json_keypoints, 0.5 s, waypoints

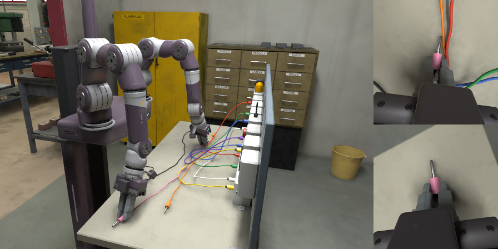R 265 -390 17, -9 -39 -91, -97 25 -1, 13. L 389 238 17, 14 37 -92, 94 -34 1, 13. Base. Camera 634 -1025 591, -24 91 -35, 96 27 2
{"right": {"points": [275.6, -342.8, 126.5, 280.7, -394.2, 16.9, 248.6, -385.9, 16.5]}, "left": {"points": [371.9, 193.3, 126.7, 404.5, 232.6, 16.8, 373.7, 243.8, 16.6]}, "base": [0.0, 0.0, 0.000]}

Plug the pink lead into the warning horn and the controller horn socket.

{"right": {"points": [321.5, -327.6, 224.3, 338.7, -374.6, 114.7, 318.9, -377.3, 114.6]}, "left": {"points": [302.0, 204.4, 197.5, 335.9, 226.6, 84.1, 321.9, 240.8, 84.4]}, "base": [0.1, 0.0, 0.000]}
